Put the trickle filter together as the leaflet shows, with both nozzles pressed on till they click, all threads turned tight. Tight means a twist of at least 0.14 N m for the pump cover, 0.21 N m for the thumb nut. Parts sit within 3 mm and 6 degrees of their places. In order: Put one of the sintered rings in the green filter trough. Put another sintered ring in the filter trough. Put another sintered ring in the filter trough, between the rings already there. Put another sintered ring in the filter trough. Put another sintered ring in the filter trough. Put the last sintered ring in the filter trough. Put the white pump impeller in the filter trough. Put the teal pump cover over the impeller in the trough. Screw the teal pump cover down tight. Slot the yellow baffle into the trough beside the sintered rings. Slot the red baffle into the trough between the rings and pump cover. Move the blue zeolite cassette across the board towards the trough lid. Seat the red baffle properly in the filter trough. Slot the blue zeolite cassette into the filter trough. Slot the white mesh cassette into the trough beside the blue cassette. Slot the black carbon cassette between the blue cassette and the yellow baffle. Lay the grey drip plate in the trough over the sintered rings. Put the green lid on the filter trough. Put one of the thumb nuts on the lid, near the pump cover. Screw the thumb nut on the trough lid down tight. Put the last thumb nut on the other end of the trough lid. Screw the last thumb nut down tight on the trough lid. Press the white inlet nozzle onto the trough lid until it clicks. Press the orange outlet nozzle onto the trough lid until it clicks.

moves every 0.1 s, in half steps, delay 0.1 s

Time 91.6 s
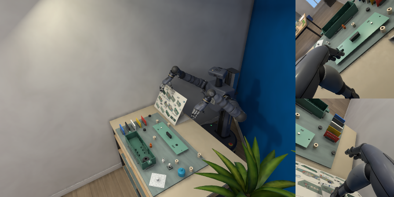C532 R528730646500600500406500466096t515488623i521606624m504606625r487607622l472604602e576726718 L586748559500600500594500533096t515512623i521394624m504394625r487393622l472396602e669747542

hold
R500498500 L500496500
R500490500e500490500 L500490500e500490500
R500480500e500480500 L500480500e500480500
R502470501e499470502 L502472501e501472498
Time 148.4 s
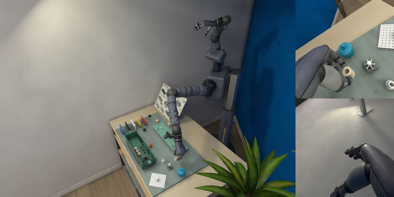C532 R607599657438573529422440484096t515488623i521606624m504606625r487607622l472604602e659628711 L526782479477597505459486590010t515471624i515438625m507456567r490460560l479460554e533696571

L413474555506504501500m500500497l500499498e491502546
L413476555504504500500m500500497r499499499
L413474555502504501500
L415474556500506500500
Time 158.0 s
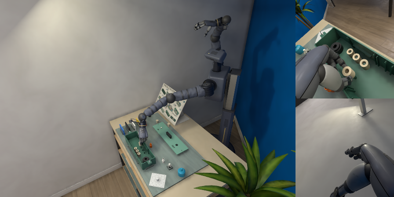C532 R607599657438573529422440484096t515488623i521606624m504606625r487607622l472604602e659628711 L457784523483598496487502599010t515471624i515438625m507455563r490457556l478458550e531721592

L500504500
L500508500
L500508500
L500504500
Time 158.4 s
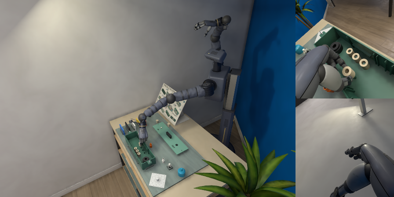C532 R607599657438573529422440484096t515488623i521606624m504606625r487607622l472604602e659628711 L457785523483598496487502599010t515471624i515438625m507455563r490457556l478458550e531722591

hold
Lt500488497
hold
L502504501
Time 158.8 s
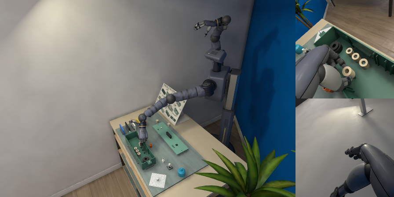C532 R607599657438573529422440484096t515488623i521606624m504606625r487607622l472604602e659628711 L457785523483598496487502599010t515472624i515438625m507455563r490457556l478458550e531722591

L502510501497500501500
L502514501
L502516501
L500516500
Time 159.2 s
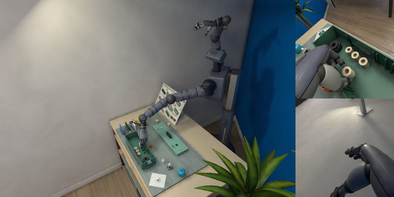C532 R607599657438573529422440484096t515488623i521606624m504606625r487607622l472604602e659628711 L458788523483598494487503599010t514472624i515438625m507455563r490457556l478458550e531724591

L500514500
L500510500
hold
hold
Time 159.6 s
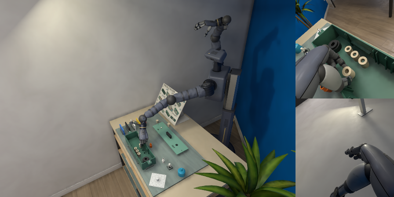C532 R608599657438573529422440484096t515488623i521606624m504606625r487607622l472604602e659628711 L458789523483598494487504599010t515471624i515438625m507455563r490457556l478458550e531725590

L499510502
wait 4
L500498500
L500484500
L500474500
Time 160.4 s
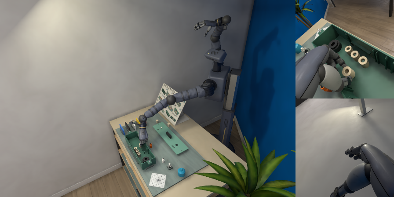C532 R607599657438573529422440484096t515488623i521606624m504606625r487607622l472604602e659628711 L458788523483598495487503599010t515471624i515438625m507455563r490457556l478458550e531724591

L501470503
L502480501
hold
hold
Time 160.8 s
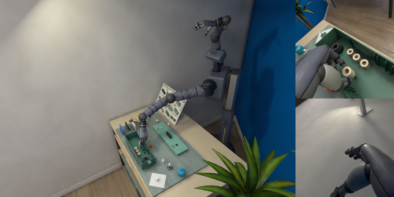C532 R607599657438573529422440484096t515488623i521606624m504606625r487607622l472604602e659628711 L458784523483598494487503599010t514471624i515438625m507455563r490457556l478458550e531722593

hold
L500500500
hold
L500504500502500501500
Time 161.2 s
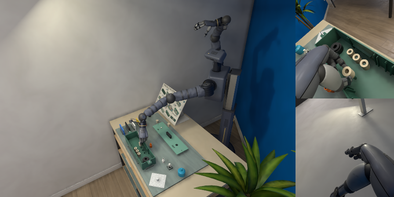C532 R607599657438573529422440484096t515488623i521606624m504606625r487607622l472604602e659628711 L458784523483598494487503599010t514471624i515438625m507455563r490457556l478458550e531722593

L498510499
L499508497503500499500
hold
hold
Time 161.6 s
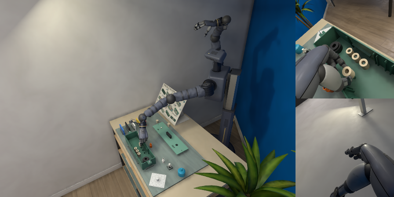C532 R607599657438573529422440484096t515488623i521606624m504606625r487607622l472604602e659628711 L457785523483598496487502599010t514471624i515438625m507455563r490457556l478458550e531723591

hold
hold
L499500502
L499504502
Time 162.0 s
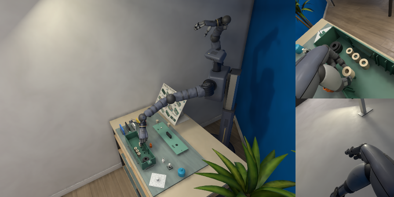C532 R607599657438573529422440484096t515488623i521606624m504606625r487607622l472604602e659628711 L457785523483598496487502599010t514471624i515438625m507455563r490457556l478458550e531722591

L500508500499500502500
L500512500
L501514503
L500514500
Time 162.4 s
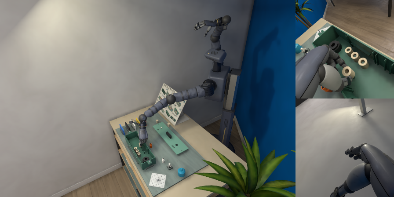C532 R607599657438573529422440484096t515488623i521606624m504606625r487607622l472604602e659628711 L457788523482598496487502599010t514471624i515438625m507455563r490457556l478458550e531724591

L500516500
L500514500
L502512501
hold
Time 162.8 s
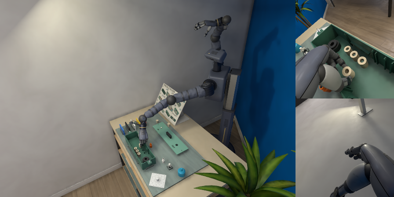C532 R608599657438573529422440484096t515488623i521606624m504606625r487607622l472604602e659628711 L457789523482598495487503599010t514471624i515438625m507455563r490457556l478458550e531725590

hold
hold
L500498500
L500484500e496482514
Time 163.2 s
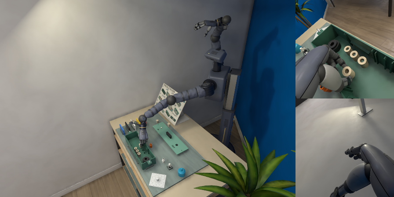C532 R607599657438573529422440484096t515488623i521606624m504606625r487607622l472604602e659628711 L457789523483598495487502599010t514471624i515438625m507455563r490457556l478458550e531725590

L500474500e496476519
L501472503t502488497e496478514
L501480503
hold
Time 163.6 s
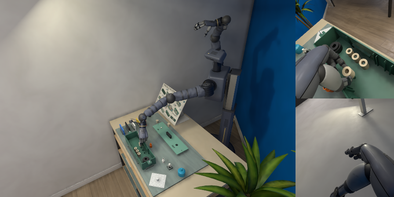C532 R607599657438573529422440484096t515488623i521606624m504606625r487607622l472604602e659628710 L457784523482598496487502599010t515471624i515438625m507455563r490457556l478458550e531722592

hold
hold
hold
L509486485500508500500
